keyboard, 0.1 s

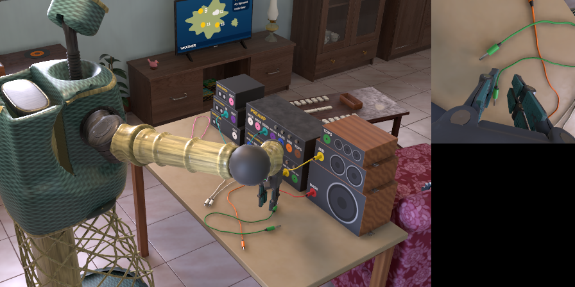R 214 1268 1665, -1 100 0, -86 -1 52, 30. Base. Camera 1350, 1 52 86, 100 -1 0

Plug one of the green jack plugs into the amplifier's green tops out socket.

> d6 f11 w4 q3
